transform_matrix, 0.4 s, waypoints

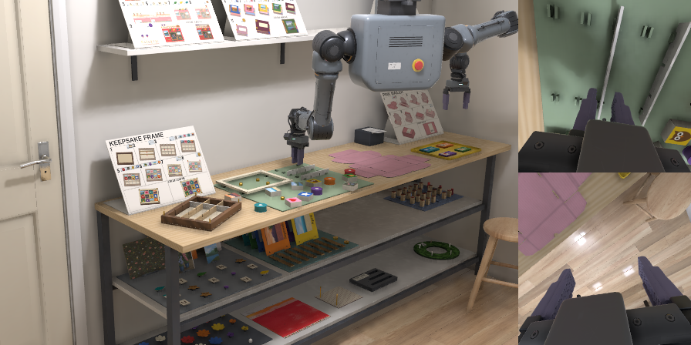R 389 -533 304, 0 0 -100, 0 -100 0, 94. L 487 197 65, 0 0 -100, -90 -44 0, 24. Base. Camera -2386 1228 908, 92 -27 -28, -28 -96 1
right matrix: 1.000 0.000 0.000 0.389 0.000 -1.000 -0.001 -0.533 0.000 0.001 -1.000 0.304; gripper: 0.094
left matrix: 0.437 -0.900 -0.001 0.487 -0.900 -0.437 -0.003 0.197 0.003 0.002 -1.000 0.065; gripper: 0.024
base: 0.000 0.000 0.000

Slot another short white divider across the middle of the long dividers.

right matrix: 1.000 -0.001 0.000 0.389 -0.001 -1.000 0.000 -0.533 0.000 0.000 -1.000 0.304
left matrix: 0.438 -0.899 0.000 0.497 -0.899 -0.438 -0.004 0.177 0.003 0.002 -1.000 0.043
